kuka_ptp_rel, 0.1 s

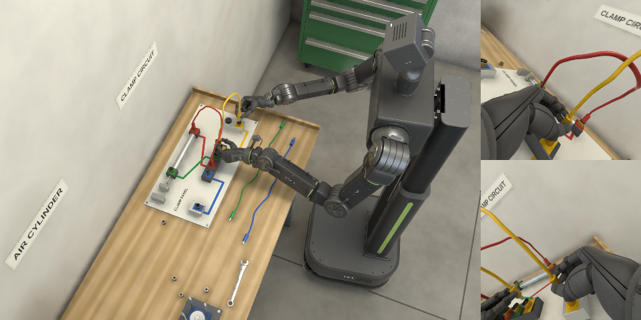R joints 14 23 -31 99 8 -22 100, 585 -58 94, 43 87 -24, 89 -45 0, 7, tips 12 28 104, 20 49 106, 4 48 105, -9 36 47, -18 35 43. L joints 13 6 -19 93 -13 -27 104, 631 79 94, 66 -71 -25, -73 -68 0, 8, tips 13 -28 104, 19 -49 106, 5 -49 105, -8 -36 47, -18 -35 43. Torso joints 798. Base. Camera 332 1037 1600, 12 -51 -85, -98 -21 -1

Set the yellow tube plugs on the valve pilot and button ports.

R: PTP_REL {A1 0.28, A2 0.20, A3 -0.25, A4 0.24, A5 0.16, A6 -1.06, A7 -0.08}
R: GRIP(0.0)
L: PTP_REL {A1 0.00, A2 -0.01, A3 -0.01, A4 -0.08, A5 -0.17, A6 0.09, A7 -0.08}
L: GRIP(0.0)
